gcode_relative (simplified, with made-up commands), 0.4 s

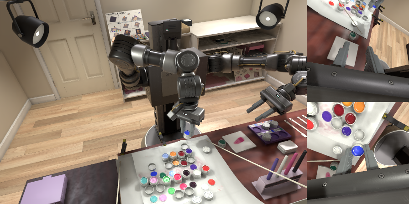R 528 -122 94, 0 0 -100, -78 -62 0, 26. L 560 151 126, -3 -86 -51, -97 -10 23, 37. Base. Camera 1029 -355 623, -81 17 -57, 26 96 -8

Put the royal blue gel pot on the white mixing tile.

T1 G91 G1 X-10.3 Y91.8 Z-1.8 A-0.2 B-0.4 C0.0 S23.2
T2 G91 G1 X-16.7 Y-19.9 Z17.9 A-20.6 B21.9 C2.3 S37.2
